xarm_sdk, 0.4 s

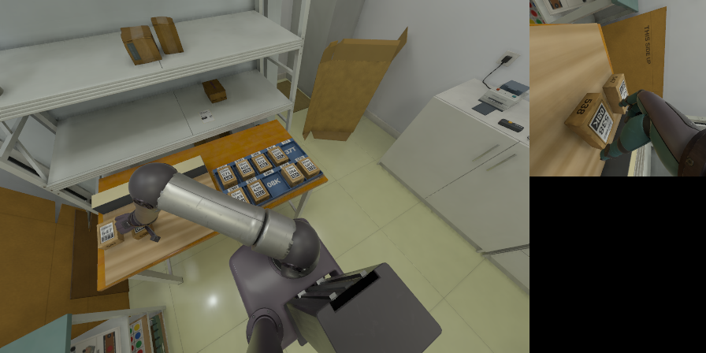R 529 512 832, 61 6 -79, -10 100 0, 63, tips 15 -6 125, 15 100 126, 7 43 74, -10 40 66, -21 39 60. Base. Camera 4 122 1619, 49 -27 -83, -47 -88 0
arm.set_servo_cartesian([529.1, 511.6, 832.2, 179.9, 38.1, -174.4])
arm.set_gripper_position(558)
arm.move_thumb(14.9, -6.3, 124.7)
arm.move_index(15.3, 100.1, 125.5)
arm.move_middle(6.6, 43.2, 74.0)
arm.move_ring(-10.2, 39.9, 66.3)
arm.move_little(-21.2, 38.9, 59.8)
base.move(0.0, 0.0, 0.0)

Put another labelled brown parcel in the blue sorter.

arm.set_servo_cartesian([529.5, 511.3, 802.2, 180.0, 38.1, -174.0])
arm.move_thumb(14.7, -6.3, 124.7)
arm.move_index(15.4, 100.1, 125.6)
arm.move_middle(6.6, 43.2, 74.1)
arm.move_ring(-10.3, 39.9, 65.6)
arm.move_little(-20.9, 38.8, 59.9)
